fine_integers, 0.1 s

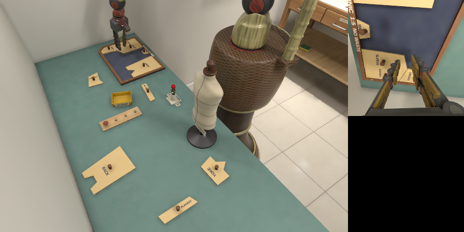R 514 -546 81, 5 -19 -98, 96 29 -1, 30. Base. Camera 790 725 852, -29 -59 -75, -89 45 -1
51351,-54619,8095,17754,23920,-1878,3007,0,0,0

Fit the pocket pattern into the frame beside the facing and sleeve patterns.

57827,-50278,8052,16314,25510,-1067,3003,-1,-13,-2
